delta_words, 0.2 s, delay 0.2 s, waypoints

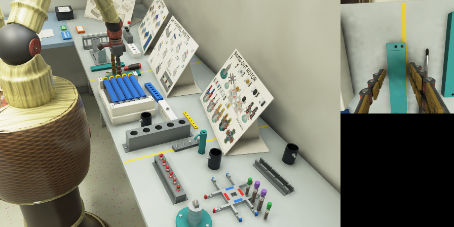R -260 858 1543, 0 100 0, -38 0 93, 55. Base. Camera 886, 2 59 81, 100 -3 0

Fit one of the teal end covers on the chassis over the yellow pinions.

R up 1 tipaway 0 close 23 B500499500
